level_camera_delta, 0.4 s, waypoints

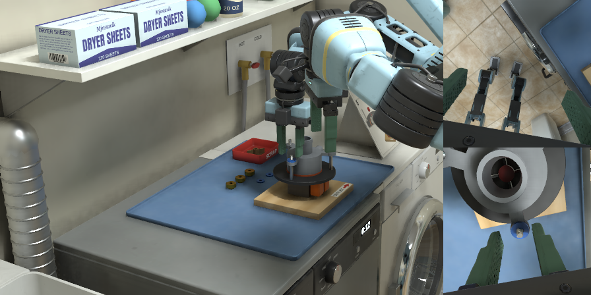R 137 635 1654, 0 100 0, 83 0 -55, 34. L 174 488 1344, 0 100 0, -10 0 100, 110. Base. Camera 794, -2 35 94, 100 5 0

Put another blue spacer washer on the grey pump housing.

R470500570500499500500 L500500500 B500500500
